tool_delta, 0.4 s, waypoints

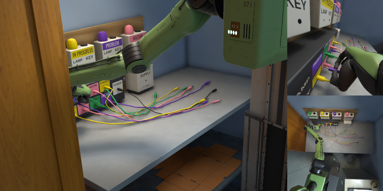R -296 532 1319, -19 92 35, 70 -12 70, 0, tips 19 36 106, 20 55 108, 6 45 63, -10 43 56. Base. Camera 1455, -2 36 93, 100 6 0

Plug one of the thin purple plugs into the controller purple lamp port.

R502500501500499501501t500503499i499496498m500499501r500500501 B500500500
